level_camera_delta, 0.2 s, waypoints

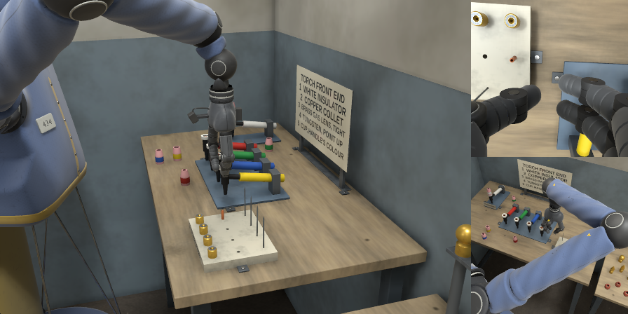R -43 466 1101, -2 100 3, -24 -3 97, 17, tips 0 -21 176, 15 19 178, -15 19 178. Base. Camera 611, -1 37 93, 100 2 0

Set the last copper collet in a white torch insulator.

R505523459499500500499t500501500i500500500m500499500 B500500500
